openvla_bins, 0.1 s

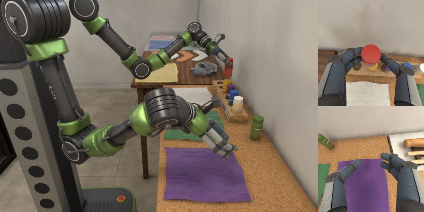R 186 101 642, 78 57 25, -4 45 -89, 44, tips 0 -31 145, 12 30 147, -12 30 147. L 359 -227 1201, 78 57 25, -4 45 -89, 35, tips 0 26 145, 12 -24 146, -12 -27 147. Base. Camera 1369, -2 -89 -45

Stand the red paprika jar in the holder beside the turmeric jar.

128 128 128 128 128 128 88 128 128 128 128 128 128 128 128 128 128 131 140 128 128 128 40 128 128 128 128 128 128 128 128 128 128 128 128
